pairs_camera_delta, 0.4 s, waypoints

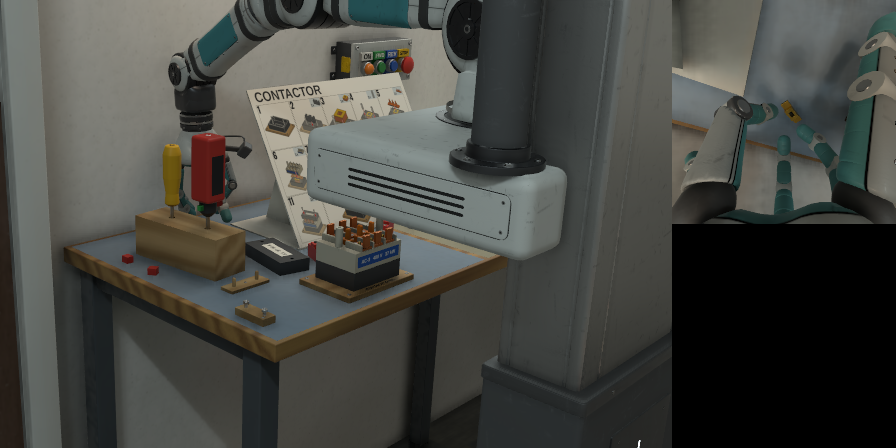R -248 -31 1712, 2 95 31, -98 8 -19, 34, tips 0 -25 146, 112 -36 130, 15 20 147, -15 20 147, -113 -37 129. Base. Camera 548, 4 -95 -30

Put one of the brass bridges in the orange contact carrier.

position x=+0 y=+0 z=+0 rotation rx=+0.1 ry=+0.1 rz=+0.0 grip=-3 thumb thumb_x=+0 thumb_y=+5 thumb_z=+0 index index_x=+2 index_y=-1 index_z=-2 middle middle_x=+1 middle_y=+1 middle_z=+0 ring ring_x=+0 ring_y=+1 ring_z=+0 little little_x=+0 little_y=+0 little_z=+0 | base forward=+0 left=+0 turn_left=+0.0
